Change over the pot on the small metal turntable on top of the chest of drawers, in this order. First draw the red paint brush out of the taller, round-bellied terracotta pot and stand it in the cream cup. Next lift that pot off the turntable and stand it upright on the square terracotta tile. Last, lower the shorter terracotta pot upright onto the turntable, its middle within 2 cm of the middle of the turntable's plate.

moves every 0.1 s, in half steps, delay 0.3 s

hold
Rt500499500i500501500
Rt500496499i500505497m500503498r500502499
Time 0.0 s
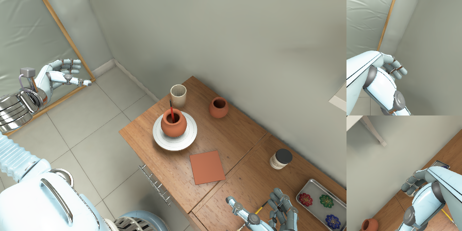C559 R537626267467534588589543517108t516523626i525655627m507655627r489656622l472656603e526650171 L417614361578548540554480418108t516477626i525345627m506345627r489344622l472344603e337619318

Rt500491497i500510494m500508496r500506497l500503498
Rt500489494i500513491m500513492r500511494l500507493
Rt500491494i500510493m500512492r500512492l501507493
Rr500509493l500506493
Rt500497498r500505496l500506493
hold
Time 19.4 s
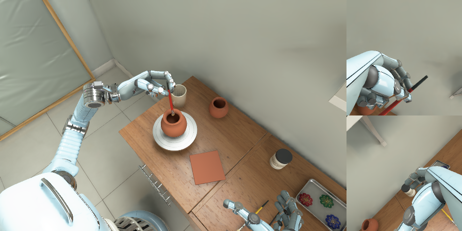C559 R537626268467534588589543517108t516510620i525670618m507670618r488671613l472667591e526650171 L484630354578513439438501421004t516418626i526399627m507398627r490437565l479439557e379686353

L543552577514480517500
L542558575514480517500
L542558572514480517500
L542560570513480518500
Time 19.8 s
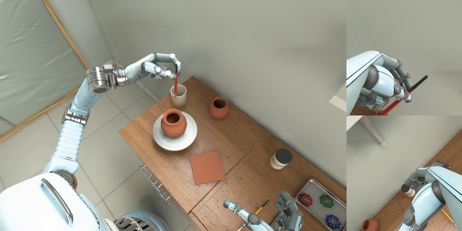C559 R537626267467534588589543516108t516510620i525670618m507670618r488671613l472667591e526650171 L492627368582527450448502415004t516418626i526399627m507398627r490437564l479439557e384674358

L536556559512482516500
L528550547510484512500
L518540532509490508500
L510530518504494505500
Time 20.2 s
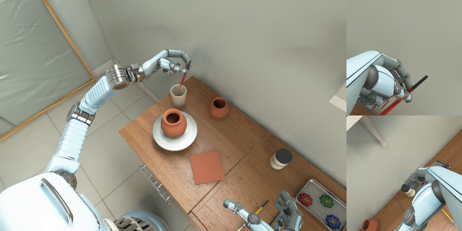C559 R537626267467534588589543516108t516510620i525670618m507670618r488671613l472667591e526650171 L501640385584542465460505409004t516418626i526399627m507398627r490437564l479439557e391674359

L505518506
hold
L499502498
hold
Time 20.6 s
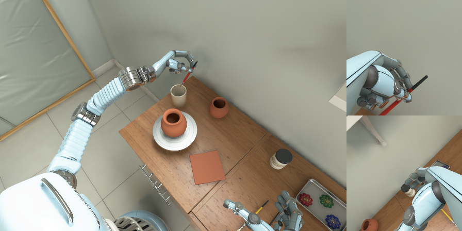C559 R537626267467534588589543516108t516510620i525670618m507670618r488671613l472667591e526650171 L506649393583550474466508406004t516418626i526399627m507398627r490437564l479439557e395676358

L498502501
L494520502
L489542502
L484558506e467528489
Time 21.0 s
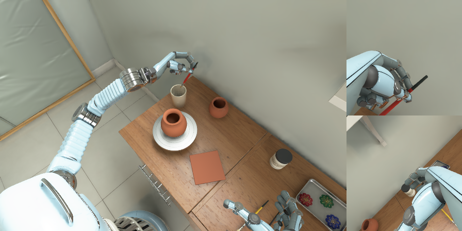C559 R537626267467534588589543517108t516510620i525670618m507670618r488671613l472667591e526650171 L506650393583550475467507406004t516418626i526399627m507398627r490437564l479439557e395676358

L482568507e463530487
L481572506
L481570506
L484558506
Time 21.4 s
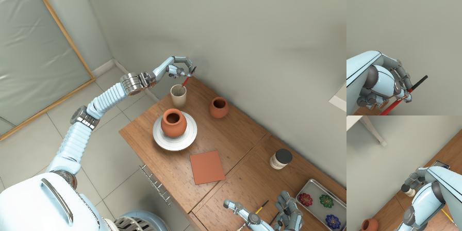C559 R537626267467534588589543517108t516510620i525670618m507670618r488671613l472667591e526650171 L504658394583550475467507406004t516418626i526399627m507398627r490437564l479439557e390680357

L488548505
L493536504
L494526502
L496512501
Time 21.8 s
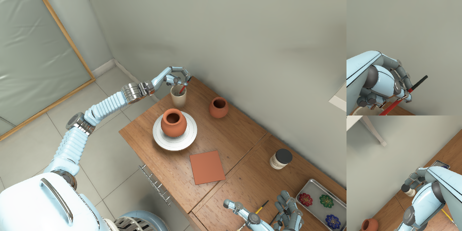C559 R537626268467534588589543517108t516510620i525670618m507670618r488671613l472667591e526650171 L500673396583550475467508406004t516418626i526399627m507398627r490437564l479439557e383688353

hold
L500500500
hold
R497502503t500499499i500499501m500499501r500499501l500499501 Li500501500m500501500
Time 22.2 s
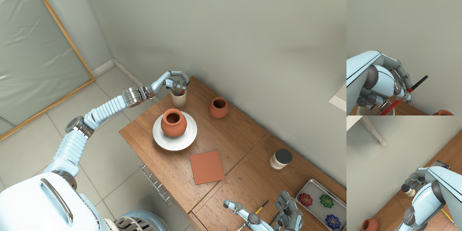C559 R537626267467534588589543517108t516510620i525670618m507670618r488671613l472667591e526650171 L498679396583550475467507406004t516418626i526399627m507398627r490437564l479439557e381691352

R489512518499496496500 Lt500499500i500501500
R480524538501490492500 Lt500501500i500499500m500499500l500499500
R470536560501484489500 Lt500502500i500497500m500497500l500499500
R462546573500482484500 Lt500503500i500494500m500494500l500501500
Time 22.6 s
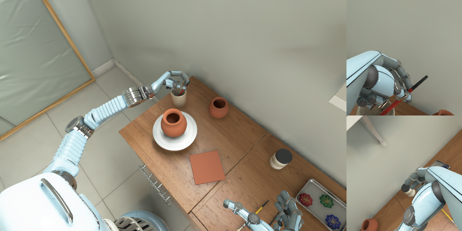C559 R537626268467534588589543517108t516510620i525670618m507670618r488671613l472667591e526650171 L499679396583550475467507406004t516418626i526399627m507398627r490437564l479439557e382691352

R459550578500480482500 Lt500514503i500484500m500484500r500500503l501501503
R459552581501480483500e526524551 Lt500531502i500475500m500474500l502501504
R459552581501480483500 Lt500531502i500476500m500477500l502501504
R459552581501480483500 Lr500500503l501500502
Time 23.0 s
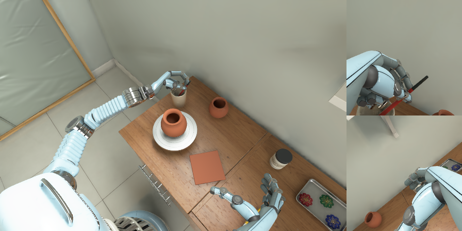C559 R531634280461538584590535526108t516509619i525669619m507669619r488670614l472666592e528651175 L499679396583550475467507406008t516420626i526396628m507395627r490437564l478438557e382691352

R458550579501480483500 Lt500513499r500500503l501500502
R458550579500480482500 L497498500t500503499
R457552582498480483500 L483494504r500500502
R457552582500480484500 L464486510
